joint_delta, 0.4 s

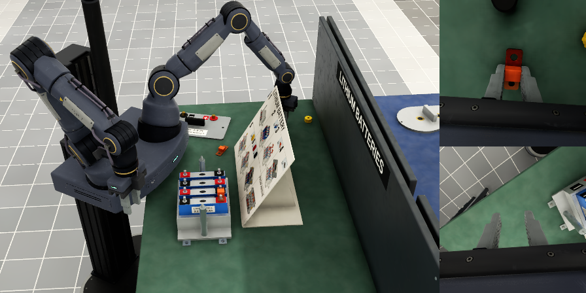R joints 23 -6 7 118 -21 64 -10, 305 -339 1095, 0 0 -100, -4 100 0, 33. L joints 32 41 -18 89 -4 37 -130, 387 527 864, 0 0 -100, 100 4 0, 22. Torso joints 584. Base. Camera 1038 -1144 2071, -39 70 -60, 88 47 -3

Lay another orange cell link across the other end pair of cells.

L495486498505497509502478
